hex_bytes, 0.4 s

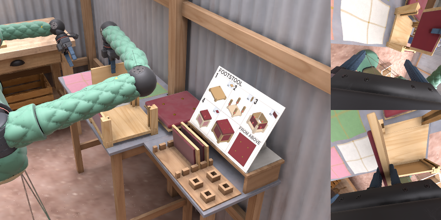R -265 825 1703, 0 100 0, 46 0 -89, 21. L -504 852 1863, 43 76 -49, 37 -64 -67, 110. Base. Camera 1103, 0 53 85, 100 -1 0

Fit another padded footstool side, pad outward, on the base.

7ED7B38E77FB7FF840FFF7FF806802800800800000800800800
